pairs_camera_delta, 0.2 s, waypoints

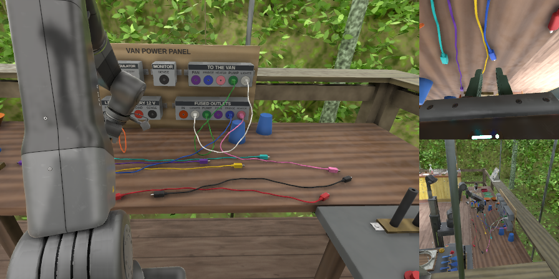R -344 40 679, -52 82 23, 32 44 -84, 24. Base. Camera 443, 2 -89 -46

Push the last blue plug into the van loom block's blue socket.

position x=-27 y=+27 z=-4 rotation rx=+0.2 ry=-8.0 rz=-4.2 | base forward=+0 left=+0 turn_left=+0.0
